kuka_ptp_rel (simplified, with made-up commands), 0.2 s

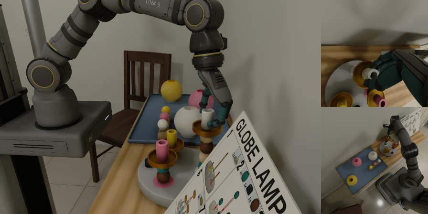R joints -8 37 -42 75 21 66 19, 526 -157 185, -26 34 -90, 57 -70 -43, 25, tips 13 19 104, 18 57 105, 3 57 105. Torso joints 505. Base. Camera 479 -659 410, -12 92 -38, 99 12 -3

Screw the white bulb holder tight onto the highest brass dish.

PTP_REL {A1 -3.46, A2 1.95, A3 -5.00, A4 -0.16, A5 0.36, A6 3.74, A7 22.90}
GRIP(10.4)
